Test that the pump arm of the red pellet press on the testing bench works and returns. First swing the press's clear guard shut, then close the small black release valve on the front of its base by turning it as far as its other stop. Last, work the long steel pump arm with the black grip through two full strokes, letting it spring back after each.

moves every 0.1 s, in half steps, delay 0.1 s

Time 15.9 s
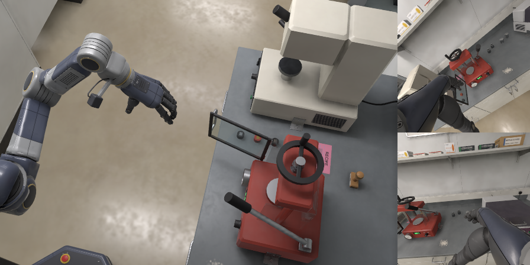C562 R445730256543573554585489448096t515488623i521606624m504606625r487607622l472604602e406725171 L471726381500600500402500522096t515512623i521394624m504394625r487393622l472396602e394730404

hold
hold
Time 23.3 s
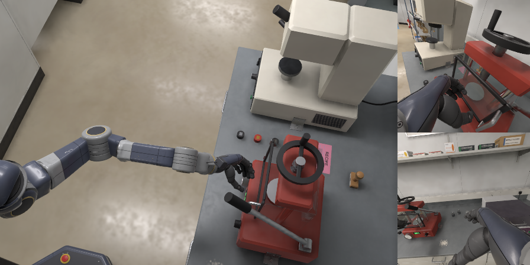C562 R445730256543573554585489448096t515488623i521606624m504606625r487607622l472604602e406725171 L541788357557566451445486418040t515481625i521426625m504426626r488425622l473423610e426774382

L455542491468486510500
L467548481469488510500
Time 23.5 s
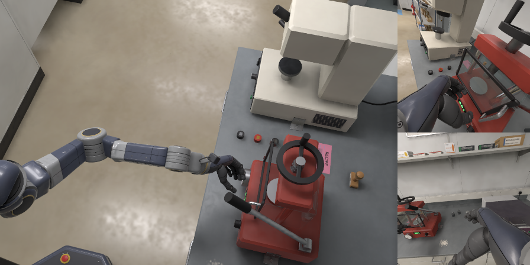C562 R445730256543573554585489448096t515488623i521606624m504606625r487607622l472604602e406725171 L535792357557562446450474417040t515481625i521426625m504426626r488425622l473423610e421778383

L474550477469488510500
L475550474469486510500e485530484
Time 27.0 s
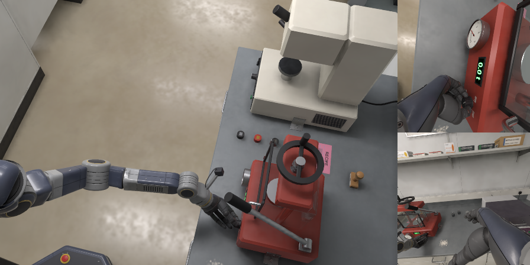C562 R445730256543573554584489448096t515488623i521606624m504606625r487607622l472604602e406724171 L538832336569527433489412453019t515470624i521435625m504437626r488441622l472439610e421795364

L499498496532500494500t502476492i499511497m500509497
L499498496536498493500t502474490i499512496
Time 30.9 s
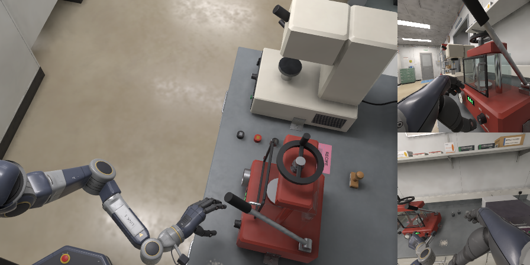C562 R445730256543573554584489448096t515488623i521606624m504606625r487607622l472604602e406725171 L521808332577562515472554421075t515498624i521405625m504410626r488410622l471407608e423795362

L469396476499500523500m500498500l500498499e550460493
L471400475504506520500r500499500e550456493
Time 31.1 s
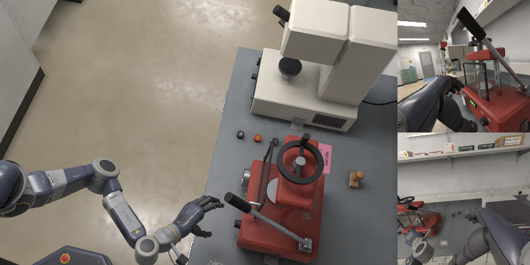C562 R445730256543573554584489448096t515488623i521606624m504606625r487607622l472604602e406725171 L517794328569571514465549420084t515503624i521404625m504404626r488404621l472404606e427792362

L471402475509512516500l500499500e545454496
L472406477518518509500e535454506
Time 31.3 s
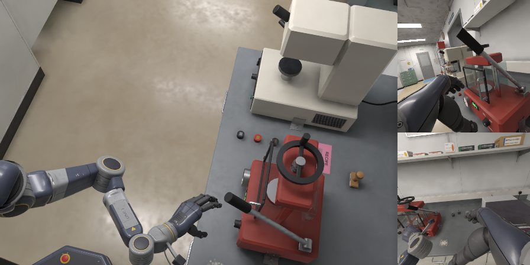C562 R445730256543573554584489448096t515488623i521606624m504606625r487607622l472604602e406725171 L514784326564576514460548422084t515503624i521404625m504404625r488403621l472403606e433787362

L471412480523524506500e526454515
L471414482524528503500e522452516
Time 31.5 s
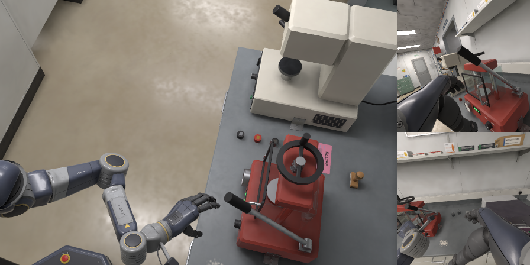C562 R445730256543573554584489448096t515488623i521606624m504606625r487607622l472604602e406725171 L511774323563577514452552429084t515503624i521404625m504404625r488403621l472402606e437782362

L473414481524528503500e521450521
L478414484526528502500
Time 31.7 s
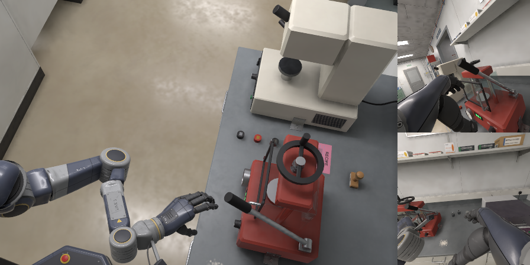C562 R445730256543573554584489448096t515488623i521606624m504606625r487607622l472604602e406725171 L508764321563576515445558440084t515503624i521404625m504404625r488403621l472403606e439777364

L488414487525528501500
L500416494523530501500
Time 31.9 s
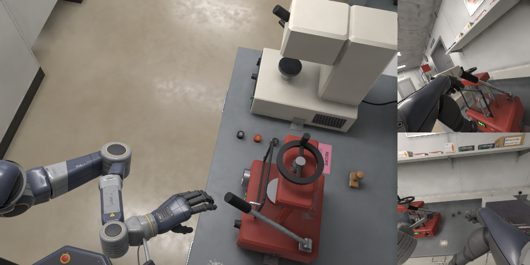C562 R445730256543573554584489448096t515488623i521606624m504606625r487607622l472604602e406725171 L506755319564575515438562452084t515503624i521404625m504404625r488403621l472403606e441771366

L511420501523528501500e505444528
L523432506523526501500
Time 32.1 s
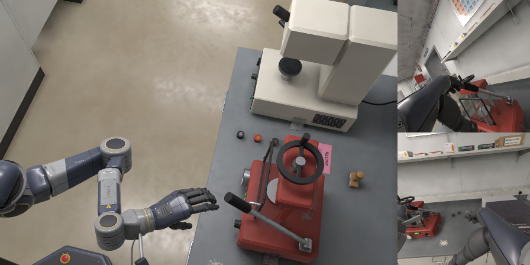C562 R445730256543573554584489448096t515488623i521606624m504606625r487607622l472604602e406725171 L507746319565574515433566465084t515503624i521404625m504404625r488403621l472403606e443766368

L534450508519522500500
L548486512513516500500
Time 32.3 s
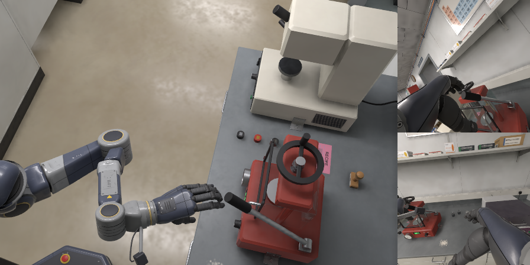C562 R445730256543573554584489448096t515488623i521606624m504606625r487607622l472604602e406725171 L510739319566574515430568477084t515503624i521404625m504404625r488403621l472403606e443760372

L559520515506508500500
L559544513e487524506
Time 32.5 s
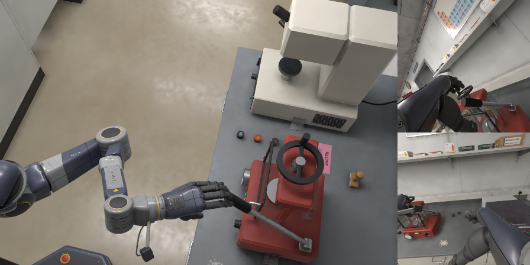C562 R445730256543573554584489448096t515488623i521606624m504606625r487607622l472604602e406725171 L516739321566573515429568484084t515503624i521404625m504404625r488403621l472403606e442759373

L552554511
L534544508499500498500
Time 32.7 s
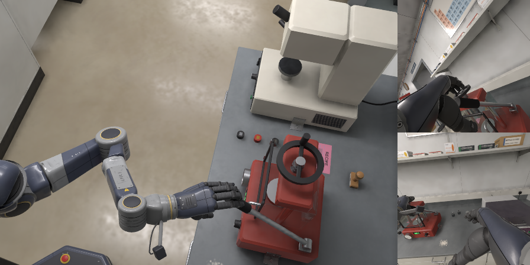C562 R445730256543573554584489448096t515488623i521606624m504606625r487607622l472604602e406725171 L522744322566573515428568484084t515503624i521404625m504404625r488403621l472403606e440761374

L516528505
L504512501
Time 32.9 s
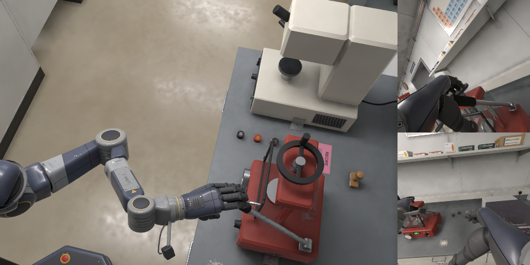C562 R446730256543573554584489448096t515488623i521606624m504606625r487607622l472604602e406724171 L526749323567573515429568484084t515503624i521404625m504404625r488403621l472403606e439764374

hold
hold
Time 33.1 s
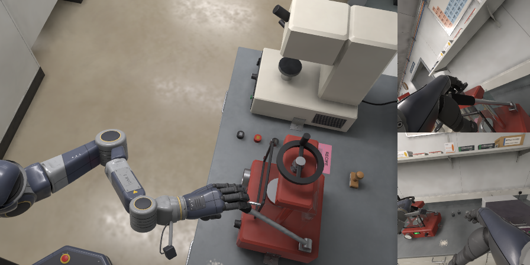C562 R445730256543573554584489448096t515488623i521606624m504606625r487607622l472604602e406724171 L526750323567573515429568484084t515503624i521404625m504404625r488403621l472403606e439765374

hold
L486510502
L473524506
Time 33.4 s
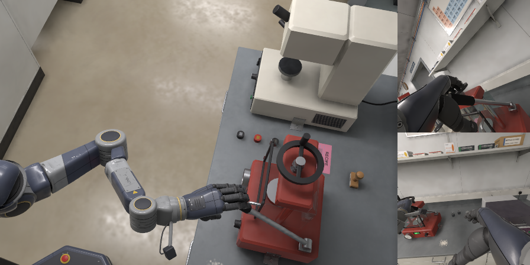C562 R445730256543573554584489448096t515488623i521606624m504606625r487607622l472604602e406724171 L526750323567573515429568484084t515503624i521404625m504404625r488403621l472403606e439765374

L455544512501500496500e464538520
L442562514502500493500e445552525
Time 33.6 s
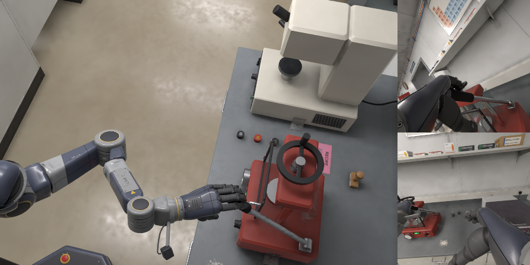C562 R446730256543573554584489448096t515488623i521606624m504606625r487607622l472604602e406724171 L524752323567573515429568484084t515503624i521404625m504403625r488403621l472403606e437768375

L436576516502500493500m499504500e431564521
L438582517500500494500m499506500e423568516
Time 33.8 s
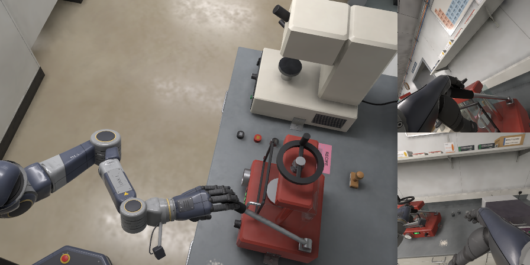C562 R445730256543573554584489448096t515488623i521606624m504606625r487607622l472604602e406725171 L518759325569571515431571485086t515503624i521404625m505399625r488403621l472403606e431773378

L442588516500500494500m499508501e416568512
L446592515503498495500m499509501e412562506
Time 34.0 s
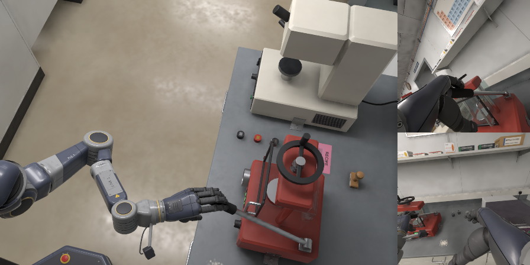C562 R445730256543573554585489448096t515488623i521606624m504606625r487607622l472604602e406724171 L512767326571569515433573486086t515503624i521404625m505398625r488403621l472403606e422780380

L452594513503498495500m499510501e412554500
L459592511500498494500m499511500e418542498
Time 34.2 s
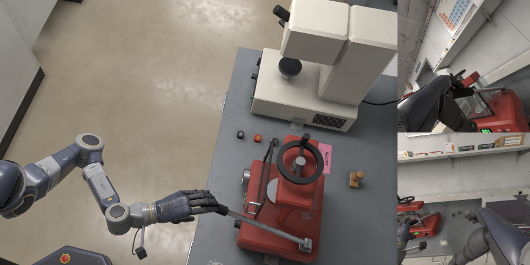C562 R445730256543573554585489448096t515488623i521606624m504606625r487607622l472604602e406725171 L506777328573566516435575487087t515503624i521403625m505398625r488403621l472403606e413787381

L468586510499498496500m499512500
L473576508499500498500m499513500
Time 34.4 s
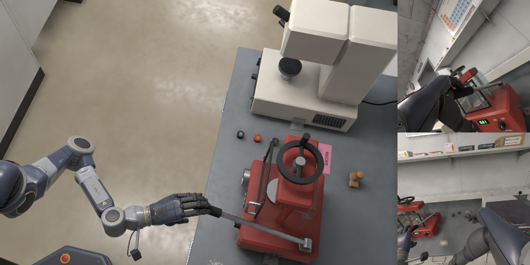C562 R445730256543573554585489448096t515488623i521606624m504606625r487607622l472604602e406725171 L502786329575564516437577487087t515503624i521403625m505398625r488403621l472403606e403792381

L481556506501500497500m499513500
L489538504m499514500
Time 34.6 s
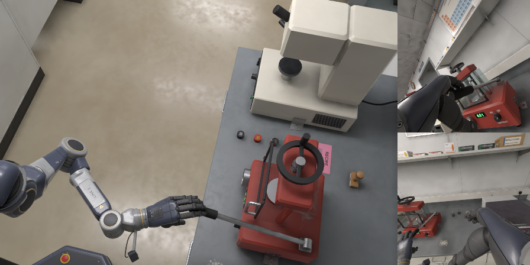C562 R445730256543573554585489448096t515488623i521606624m504606625r487607622l472604602e406725171 L500794329576563516439578487087t515503624i521403625m504399625r488403621l472403606e397794381

L492522502i499502501m499515500
Lm499517500
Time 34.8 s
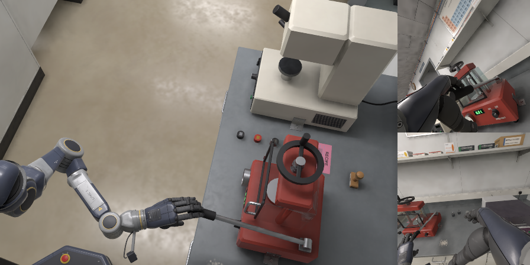C562 R445730256543573554585489448096t515488623i521606624m504606625r487607622l472604602e406725171 L499797330577561517440579488087t515503624i521402625m504398625r488403621l472403606e395795381

Lm500519500
Li499505501m500521500
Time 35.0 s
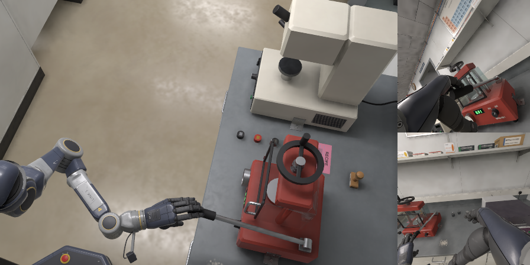C562 R445730256543573554584489448096t515488623i521606624m504606625r487607622l472604602e406725171 L498798329577561517440579488089t515503624i521401625m503397624r488403621l472403606e394795381

L499508503i499506501m500522500
L501498502m500523500
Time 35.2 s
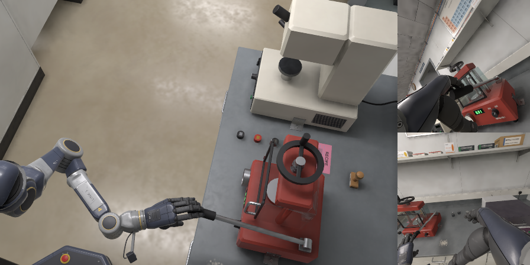C562 R445730256543573554584489448096t515488623i521606624m504606625r487607622l472604602e406725171 L498797329577561517440579488089t515503624i521401625m503397624r488403621l472403606e394795381

L504480501497498505500i499506501m500524500
L514452498498498507500m500522499e539492498
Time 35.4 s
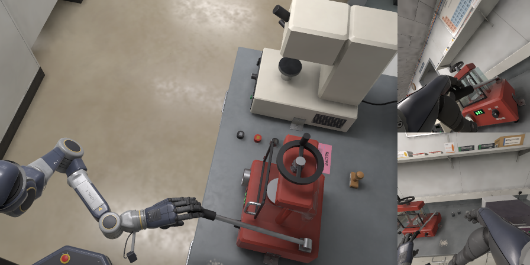C562 R445730256543573554584489448096t515488623i521606624m504606625r487607622l472604602e406725171 L499796329577562517439579488084t515503624i521405626m503402625r488403621l472403606e395795381

L524428495498498507500i500500499m500518498e563482499
L529416493499500509500i501497499m501514498e577474497
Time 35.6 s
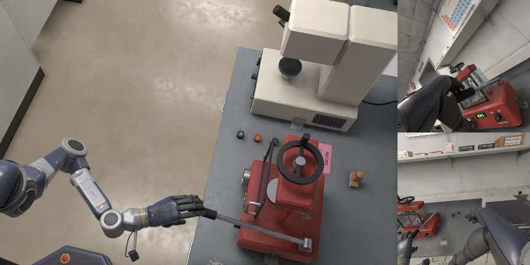C562 R445730256543573554584489448096t515488623i521606624m504606625r487607622l472604602e406725171 L501790329575564517438577487079t515503624i520407626m503409626r488403621l472403606e399794381

L534412489499500509500m501511499e584464495
L540412488498500507500m501508499e590452493
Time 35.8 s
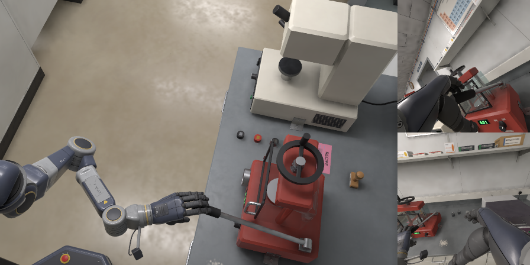C562 R445730256543573554584489448096t515488623i521606624m504606625r487607622l472604602e406725171 L505781329573566516435575486079t515503624i521405625m504412625r488403621l472403606e406791381

L544416486498500507500m501506500e589442491
L549418483498500507500m500503500e588436485
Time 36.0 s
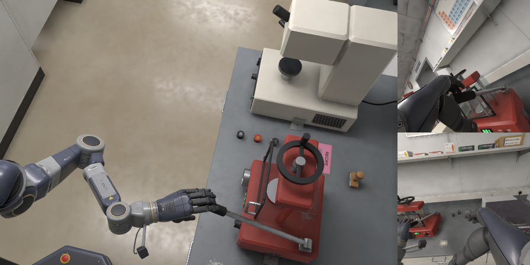C562 R445730256543573554584489448096t515488623i521606624m504606625r487607622l472604602e406725171 L510771328571568516433573485079t515503624i521404625m504413625r488403621l472403606e416786380

L555420481498500507500m500501500e581434479
L557424482498500507500m501500500e574432475
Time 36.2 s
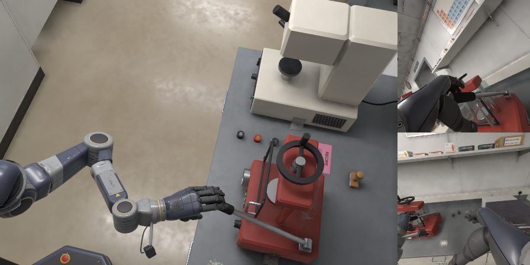C562 R445730256543573554584489448096t515488623i521606624m504606625r487607622l472604602e406725171 L515763326570570515431571485079t515503624i521404625m504412625r488403621l472403606e425779379

L555432483500500506500m501499500
L542448487m501499500
